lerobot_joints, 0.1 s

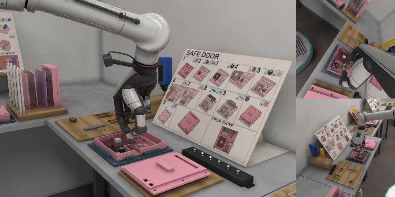R joints 71 22 86 -2 91 -131, 307 -489 48, -19 -11 -98, 87 44 -22, 18, tips 24 39 155, 24 93 156, 9 64 89, -15 60 80, -31 60 73. Torso joints 285. Base. Camera -509 -517 362, 97 -2 -25, -2 -100 1
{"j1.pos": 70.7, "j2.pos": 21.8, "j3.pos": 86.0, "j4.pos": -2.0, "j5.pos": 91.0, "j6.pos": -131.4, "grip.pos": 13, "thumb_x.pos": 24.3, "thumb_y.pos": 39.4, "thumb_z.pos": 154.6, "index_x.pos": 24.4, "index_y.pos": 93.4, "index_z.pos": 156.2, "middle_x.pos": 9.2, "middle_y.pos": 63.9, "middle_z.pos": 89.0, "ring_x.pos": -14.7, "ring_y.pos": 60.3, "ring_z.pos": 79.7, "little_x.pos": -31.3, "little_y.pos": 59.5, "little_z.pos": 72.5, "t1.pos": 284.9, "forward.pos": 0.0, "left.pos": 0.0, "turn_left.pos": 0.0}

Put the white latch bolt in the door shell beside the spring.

{"j1.pos": 70.9, "j2.pos": 24.2, "j3.pos": 83.9, "j4.pos": -5.6, "j5.pos": 93.8, "j6.pos": -136.6, "grip.pos": 2, "thumb_x.pos": 24.7, "thumb_y.pos": 44.5, "thumb_z.pos": 152.8, "index_x.pos": 25.1, "index_y.pos": 88.6, "index_z.pos": 154.4, "middle_x.pos": 9.2, "middle_y.pos": 64.0, "middle_z.pos": 89.1, "ring_x.pos": -15.0, "ring_y.pos": 60.8, "ring_z.pos": 79.3, "little_x.pos": -30.6, "little_y.pos": 59.4, "little_z.pos": 72.5, "t1.pos": 284.9, "forward.pos": 0.1, "left.pos": 0.2, "turn_left.pos": 0.0}
